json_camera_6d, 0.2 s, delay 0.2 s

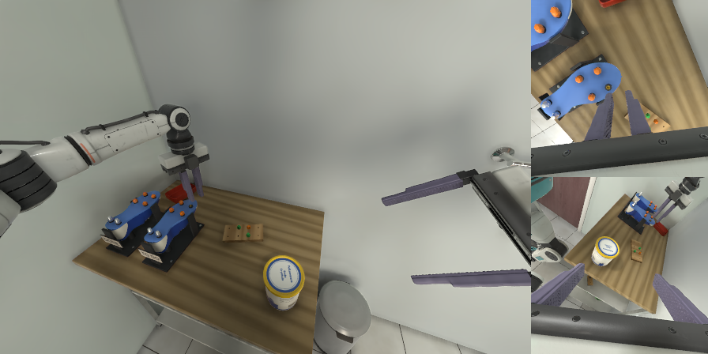R 250 105 327, -74 37 57, 3 -82 58, 128. L -236 60 614, 0 83 56, 67 -41 62, 23. Base. Camera 540, 0 -83 -55
{"right": {"position": [0.250, 0.105, 0.327], "rotation": [-0.677, -0.438, -0.591, 0.027, -0.818, 0.575], "gripper": 0.128}, "left": {"position": [-0.236, 0.060, 0.614], "rotation": [-0.746, -0.372, 0.553, 0.666, -0.415, 0.620], "gripper": 0.023}, "base": [0.000, 0.000, 0.000]}

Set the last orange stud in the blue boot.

{"right": {"position": [0.250, 0.105, 0.327], "rotation": [-0.677, -0.438, -0.591, 0.027, -0.818, 0.575], "gripper": 0.128}, "left": {"position": [-0.152, 0.088, 0.618], "rotation": [-0.999, 0.015, -0.029, -0.033, -0.550, 0.834], "gripper": 0.023}, "base": [0.000, 0.000, 0.000]}
